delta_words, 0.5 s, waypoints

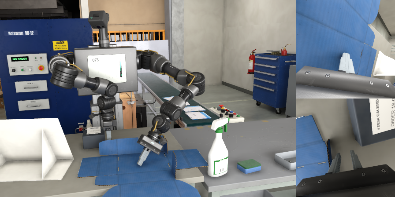R -223 526 1298, 0 100 0, -12 0 99, 30. L -56 569 1112, -51 76 -40, -80 -59 -9, 0. Base. Camera 626, -1 23 97, 100 3 0

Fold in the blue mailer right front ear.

R down 1 near 4 tipaway 0 L right 2 down 11 away 1 tipaway 1 tipright 1 B500500500
